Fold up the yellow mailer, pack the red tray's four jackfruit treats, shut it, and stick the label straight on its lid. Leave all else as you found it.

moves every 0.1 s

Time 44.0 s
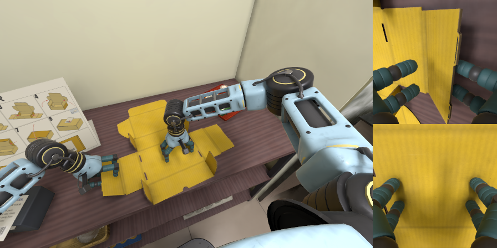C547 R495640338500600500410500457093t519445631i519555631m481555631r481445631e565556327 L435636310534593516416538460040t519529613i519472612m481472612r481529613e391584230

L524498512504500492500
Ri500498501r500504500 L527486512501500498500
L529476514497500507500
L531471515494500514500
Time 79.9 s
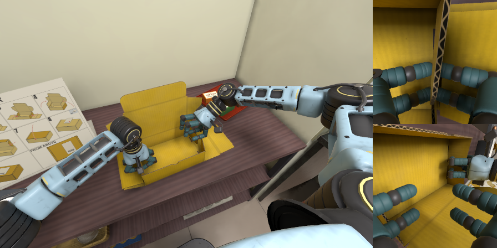C548 R502619342430562465444422474040t519472612i519528612m481528613r481472613e595558314 L459642321500600500409499458000t519505606i519492607m481492607r481505606e417587258

Li500513492m500511492
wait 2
L498505498
L498507498t500494497i500511493m500510494r500491494
L498510498t500495497i500510493m500509494r500492494
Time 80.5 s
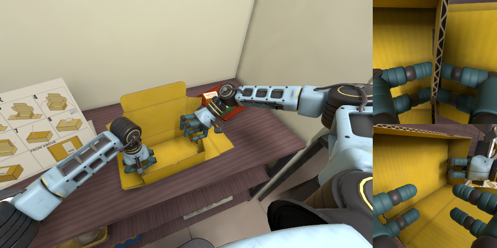C548 R502619342430562465444422474040t519472612i519528612m481528613r481472613e595558314 L459643321500600500409499458000t519505607i519492607m481492607r481505606e417588258

L498513498i500510494r500492495
L498514498m500508495r500493495
L497514498t500496498i500509495r500493496
L497514498
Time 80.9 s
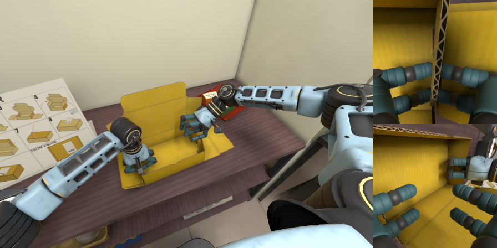C547 R502619342430562465444422474040t519472612i519528612m481528613r481472613e595558314 L459643322500600500409500458000t519505606i519492606m481493606r481506605e417588258

L497515498i500508496m500507497r500493497
Lt500496499
L497515498i500508497
hold
hold
L498516498
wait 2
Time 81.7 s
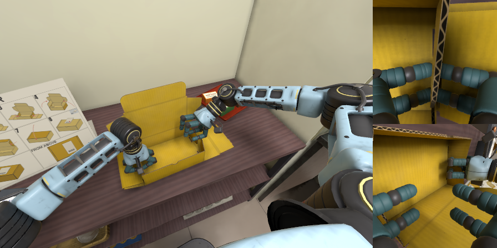C547 R502619343430562465444422474040t519472612i519528612m481528613r481472613e594558315 L459643322500600500409500458000t519505605i519492605m481493605r481505605e417588259

L497515498
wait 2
L499501500t500494498i500511495m500510495r500491495
L500501499i500512494r500490495
Lm500511494
Lt500493496r500490493
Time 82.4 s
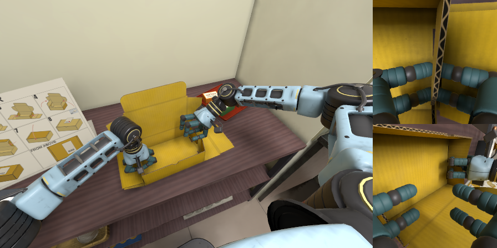C548 R502619342430562465443422474040t519472612i519528612m481528613r481472613e595558314 L459643322500600499409499458000t519505606i519492607m481493606r481506606e417587258

hold
hold
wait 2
L499507498t500494497i500510493m500509494r500491494
L499510498i500510494
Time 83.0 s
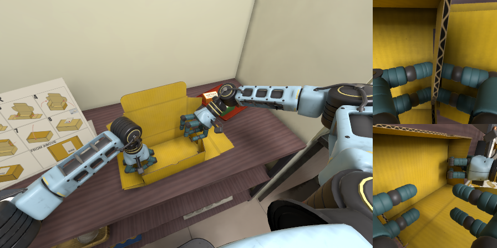C548 R503619342430562465444422474040t519472612i519528612m481528613r481472613e595558314 L459643322500600500409500458000t519505607i519492607m481493607r481506606e417588258

L499512498t500495497i500509494m500508495r500492495
L499513499i500509495
L499514499t500495498r500493496
L499514499i500508496m500507496
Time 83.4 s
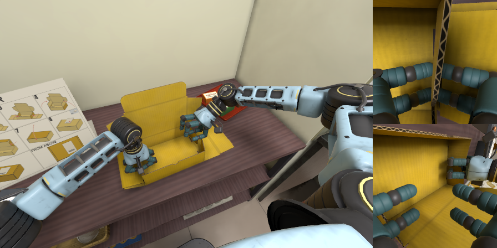C547 R502619342430562465444422474040t519472612i519528612m481528613r481472613e595558314 L459643322500600500409500458000t518505606i519493606m481493606r481506606e417588259

L499515498
Lt500496499m500507497r500493497
hold
L499515498
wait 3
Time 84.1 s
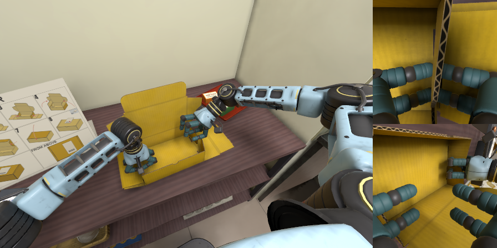C547 R502619343430562465444422474040t519472612i519528612m481528613r481472613e595558315 L459643322500600500409500458000t518505605i519493605m481493605r481506605e417588259

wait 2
R499504500501500499500 L499507498t500493497i500512494m500511494r500489494
R499508500501501498500 L499500498i500511493r500490493
R499511500502501497500 L499498498t500498499i500504498m500504498r500496498
R499510499502501497500 L499498498t500501500i500499500m500499500r500501500
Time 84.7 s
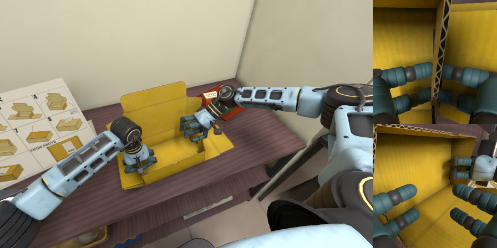C548 R503622342431564467442423474040t519472612i519528612m481528613r481473612e595558314 L459642321500600499409499458000t518506606i519492606m481492606r481506606e417587258

R499506498 L499496498t500503499i500497499m500497499r500503499
R500504498501500498500 L499492499t500500499i500500499m500500499r500500499
L500484499t500501499i500499499m500499498r500502499
Rr500496502 L500476500t500510501i500491501m500491500r500510501
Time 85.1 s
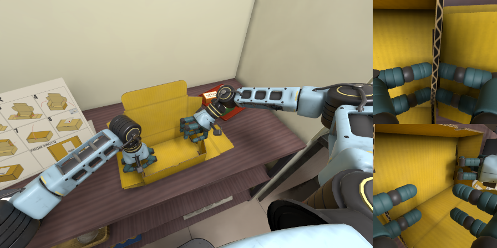C548 R503622342432566468440425472040t519472612i519528612m481528613r481474611e595558314 L459640321500600499409499458002t518508605i519490606m481490606r481508605e417587258

L500466500t500521506i500478508m500478507r500523507
Rr500495502 L499459499t500535518i500465522m500467522r500539521
Rr500495502 L499454499t500535524i500466524m500467524r500535524
L497453498t500524518i500477517r500524518
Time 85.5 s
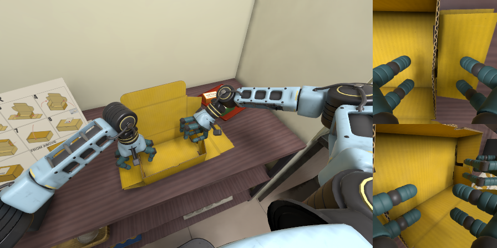C548 R503622342433567468439426472040t519472612i519528612m481528613r481473612e595558314 L459627321500600500409500458072t519545626i519457627m481458627r481543626e415583260

R499503499r500495502 L490457495501500497500i500489507r500511508
L481462490503500493500
Rt500499501r500495503 L470472484505500489500t500500501i500499501
L462481481506499486500
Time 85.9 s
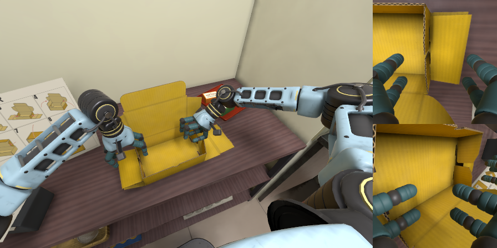C548 R503622342433567468439426472040t519472613i519528612m481528613r481473612e595558314 L453615319507600504410508458083t519550631i519450631m481450631r481550631e409580257

Rr500494503 L459491480507499484500
L459498480507500482500
L462504482508500481500
L465508483509500480500
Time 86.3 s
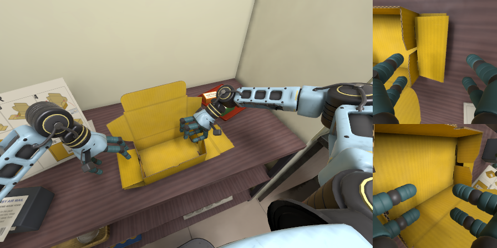C548 R503622342433567469439426472040t519471613i519528612m481528613r481472613e595558314 L443614313524596511413526459083t519550631i519450631m481450631r481550631e397583242

L470509486508500482500
L475508488507500485500
L484505493505500490500
Rt500500499 L492503496
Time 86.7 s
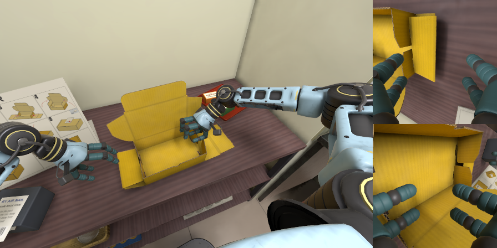C547 R503622342433567469439426472040t519471613i519528612m481528613r481472613e595558314 L435616310541589520420546462083t519550631i519450631m481450631r481550631e392585228

hold
Rt500501499
Rr500495501
hold
hold
Rt500499501
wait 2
R500504499 L508501504501500496500t500506500i500494500m500494500r500506500
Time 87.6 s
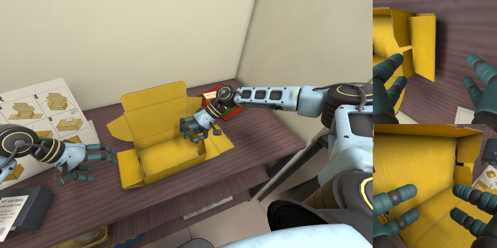C548 R503622342433567469439426472040t519472612i519528612m481528613r481472612e595558314 L434616309542588520420547462083t519550631i519450631m481450631r481550631e391586227

R500506499 L517503508503500492500
R500507499 L526505513505501487500
R499508499 L531506515507501485500
L532506516508501484500
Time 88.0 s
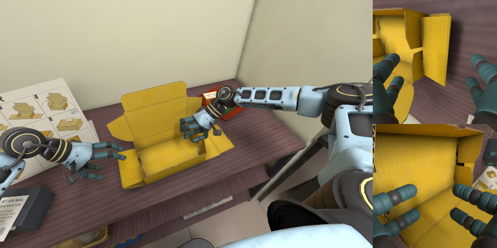C547 R503623343433568469439426472040t519472612i519528612m481528613r481473612e595558315 L441618313552582523425557465094t519555631i519445631m481445631r481555631e393589228

L530507515508501484500
Rt500499501 L524513513506500486500
Rr500493503 L518519509505500490500
L510519505503500494500
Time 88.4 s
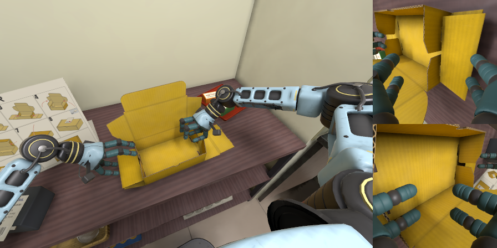C547 R503623343434568469438427471040t519472612i519528612m481528613r481473611e595558315 L449620317563572528434569470095t519556631i519445631m481445631r481555631e397594229

L504517502502500496500
Rt500499500r500492504 L501515501
L501514500t500496501r500496502
L499511500501500498500t500494501r500494502
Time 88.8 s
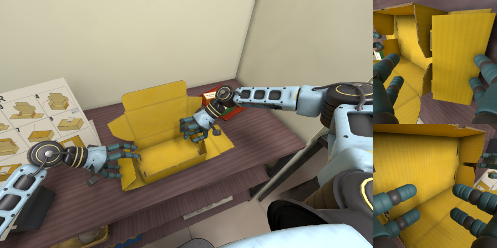C547 R503623343434569469438427471040t519472613i519528612m481528613r481473612e595558315 L450625318566570529437572471099t519560630i519445631m481445631r481560630e399596228

Rr500492504 L497510499t500493502r500493503
Rr500492504 L495508498t500492502r500492502
L494507497r500492502
L493507497t500494501
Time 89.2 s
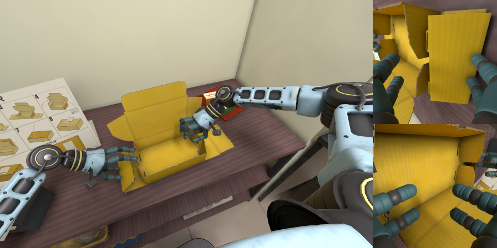C547 R503623343434569470438427471040t519472612i519528612m481528613r481472612e595558315 L448628317566569530437573472095t519555631i519445631m481445631r481556631e398596226

L494508497r500495501
L495507498
R499507499 Lr500498500
Lt499500500r500499500
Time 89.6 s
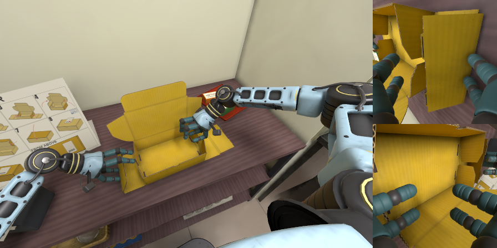C547 R503623343434569470438427471040t519472612i519528612m481528613r481472613e595558315 L446630316567568530438573472091t519552632i519445631m481445631r481552632e398597224

Lt500502500r500501500
Lt500503500r500502500
Lt500503499r500503499
Lr500503499
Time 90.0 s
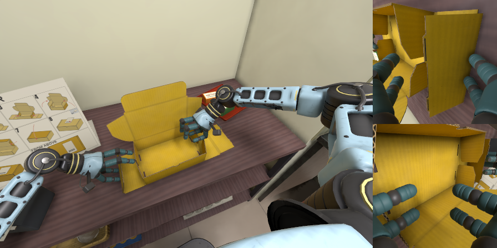C547 R503623343434569470438427471040t519472612i519528612m481528613r481472613e595558315 L446630316567568530438573472093t518554632i519445631m481445631r481553632e398597224

Lr500503499
L500500501t500501500
hold
hold
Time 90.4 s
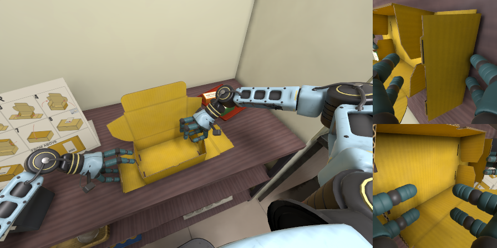C547 R503623343434569470438427471040t519472612i519528612m481528613r481472613e595558315 L446630316567568530438573472095t518556631i519445631m481445631r481555631e398597224

hold
L498501499
L497502498500499500500
L496503497
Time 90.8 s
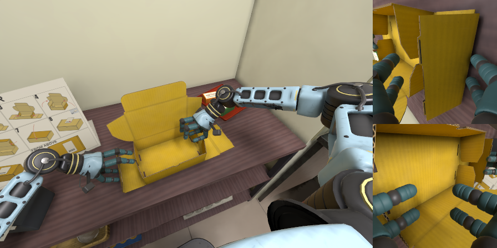C547 R503623343434569470438427471040t519472612i519528612m481528613r481472613e595558315 L445630316567568530438573472095t518556631i519445631m481445631r481555631e398597224

L497504498
hold
Rr500492503
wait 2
L503501501t500503500r500502500
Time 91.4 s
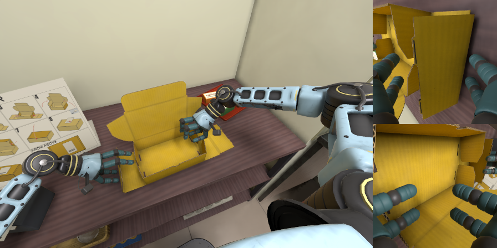C547 R503623343434569470438427471040t519472612i519528612m481528613r481472613e595558315 L444631315566568531438573471093t518554631i519445631m481445631r481554631e397597223

L506501502
L508500503
L510500504t501503499r500502500
L508498504
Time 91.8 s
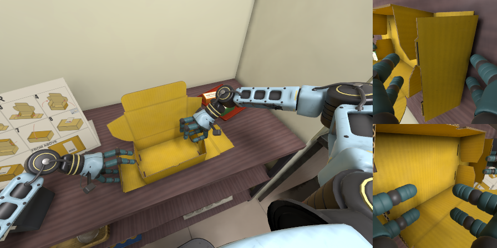C547 R503623343434569470438427471040t519472612i519528612m481528613r481472613e595558315 L446630316566569530438573471095t518556631i519445631m481445631r481556631e398597224

L507495504r500501500
L506490503r500499500
L508486504t500498500r500497500
L511483505t500497501
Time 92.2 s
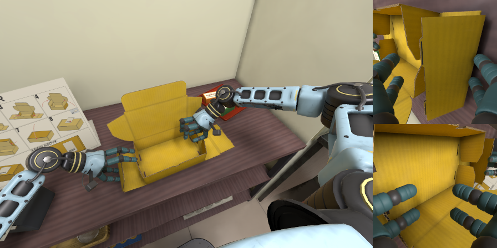C547 R503623343434569470438427471040t519472612i519528612m481528613r481472612e595558315 L448628316566569531438573471099t519559630i519445631m481445631r481559630e398596225

L514482507t500496501r500495501
Rr500491503 L518483509t500495501r500494501
L522485510t499494502r500493502
Rr500490503 L524488511500500500500t499495502r500493502
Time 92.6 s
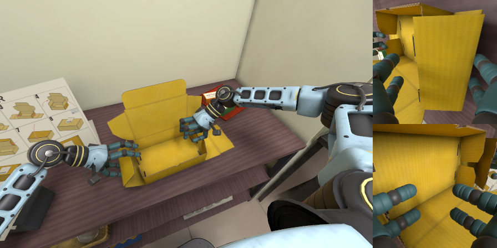C547 R503623343434569470438427471040t519472613i519528612m481528613r481473612e595558315 L451623318566569530437573471096t519557630i519445631m481445631r481557630e399596229

L522489510499500502500t499497501
Rt500499500 L522491510498500503500
Rr500490503 L522493510498500504500
L522496510498500504500t500500499r500499500
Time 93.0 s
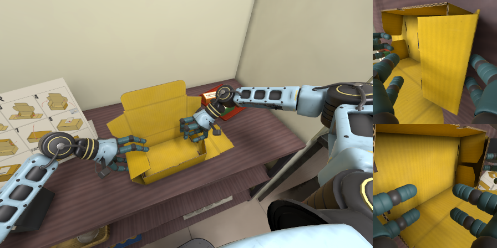C547 R503623343434569470438427471040t519472612i519528612m481528613r481472612e595558315 L459619321564571529436570470093t518554632i519445631m481445631r481553632e401595234

L520498510498500505500t500501500
L514500507
Rt500499501 Lt501501500r500500499
Lr500501500
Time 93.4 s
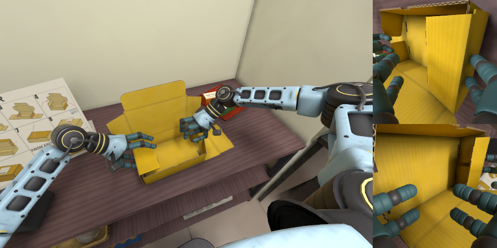C547 R503623343434569470438427471040t519472612i519528612m481528613r481472612e595558315 L464619324561575528432567469094t518555631i519445631m481445631r481554631e403594239

Rr500490504
hold
hold
L498502501499500501500t500497501i500505501m500505501r500494501
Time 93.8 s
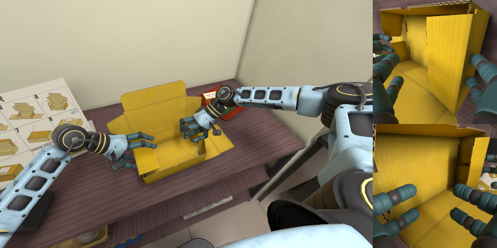C547 R503623343434569470438427471040t519472613i519528612m481528613r481471613e595558315 L464619324561575528432567469095t519556631i519445631m481445631r481555631e403594240

L496504501498501503500t500493501i500510501m500510501r500489501
L496506501498501505500i500509501
Rr500491502 L497507501498501505500i500507501m500507501
Rr500492502 L498507501498500506500t500495500i500506500m500506500r500492500
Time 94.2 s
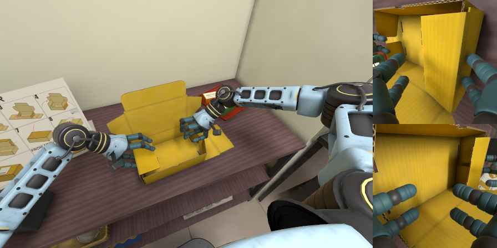C547 R503623343434569470438427471040t519472613i519528612m481528613r481471613e595558315 L463620324558577526430564468081t519550632i519453632m481453632r481549632e403594241

L498506501497500506500t500495500i500505500m500505500r500493500
L498506501497500506500i500505499m500505499r500493500
L499506501497500506500t500495499i500505499m500505499r500493500
Rr500492502 L499506500497500505500t500495499i500506499m500506499r500492499
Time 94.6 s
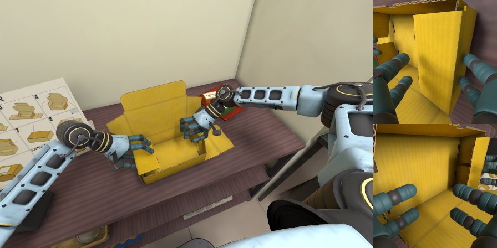C547 R503623343434569470437427471040t519472613i519528612m481528613r481471613e595558315 L462622324552582524426557466069t519544632i519459632m481459632r481543632e403592242

L499506500498500505500t500494499i500505499m500506499r500492499
L499507501498500505500t500495500i500505500m500505500r500493499
Rr500493502 L499509501498500506500t500497500i500504500m500504500r500495499
L500511501497500506500r500496499
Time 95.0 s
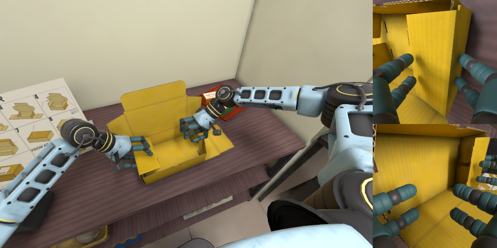C547 R503623343434569470437427471040t519472613i519528612m481528613r481471613e595558315 L462624324547585522422552465058t519538631i519464631m481465631r481536630e404592244

L500513501497500506500
R498507499498499504500 L501513501497500506500t500499499
L500514500497500506500m500500499
L500514500497500506500
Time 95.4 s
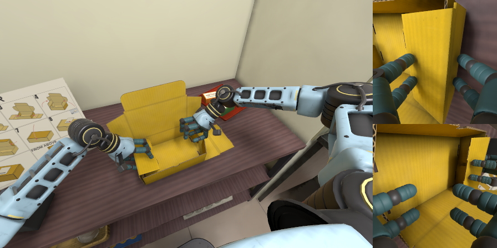C547 R503623343434569470438427471040t519472613i519528612m481528613r481472613e595558315 L462628324541589519419545463055t519537630i519466631m481466631r481534630e405591246

Rt500500499 L499514500497500505500i500500499m500500499r500499499
L500515501498500505500
L501516501498500506500
Rt500499500 L502518502498500506500t500500499
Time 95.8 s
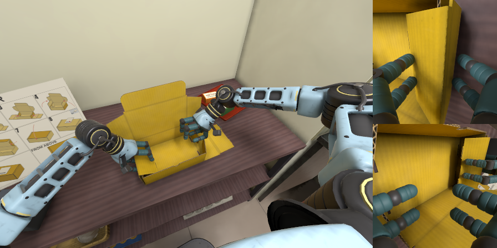C547 R503623343434568470438427471039t519473612i519528612m481528613r481472612e595558315 L462633324536592516417540462055t519537630i519466630m481466630r481533629e407592247

Rt500499501 L503518502497500506500
L501514501497500506500r500500499
L500509500497500506500i500501499m500501499
Rt500499501 L498505500497500507500
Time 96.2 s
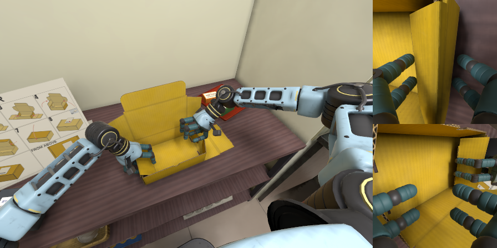C547 R503623343433568470438427471040t519472612i519528612m481528613r481472612e595558315 L462637324530594513414533461055t519537629i519465630m481466630r481533628e409592250

L496504500497500508500
L496504499496500509500t500499499i500502499m500502499r500498499
L496504499496500509500t500498499i500504499m500504499r500497499
L496504499496500509500t500497499i500505499m500505499r500496499
